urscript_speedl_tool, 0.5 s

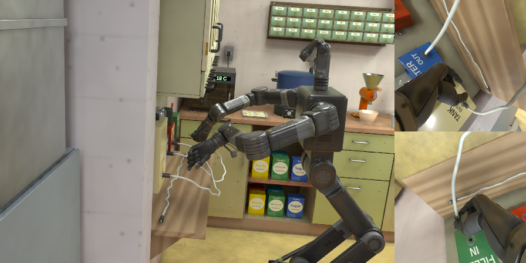R 29 660 2401, -57 36 74, -12 85 -51, 4, tips 17 33 124, 15 61 126, 7 45 62, -10 43 56, -22 42 51. L 24 637 1815, -39 40 -83, 71 -43 -55, 16, tips 15 -25 125, 15 -69 125, 6 -43 74, -10 -41 66, -21 -40 60. Base. Camera 794, 2 25 97, 100 -6 0

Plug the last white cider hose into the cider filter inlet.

speedl(in_tool([-0.011, -0.005, -0.007, -0.03, -0.08, -0.17]), a=5) # right
rq_move(255) # right
set_thumb([-0.002, -0.001, 0.002]) # right
set_index([0.001, -0.002, -0.001]) # right
set_middle([0.000, 0.000, 0.000]) # right
set_ring([0.000, 0.000, 0.000]) # right
set_little([0.000, 0.000, 0.000]) # right
speedl(in_tool([0.055, -0.008, 0.186, -0.09, 0.31, -0.62]), a=5) # left
rq_move(213) # left
set_thumb([0.000, 0.000, 0.000]) # left
set_index([0.000, 0.000, 0.000]) # left
set_middle([0.000, 0.000, 0.000]) # left
set_ring([0.000, 0.000, 0.000]) # left
set_little([0.000, 0.000, 0.000]) # left
set_base([0.000, 0.000, 0.000])
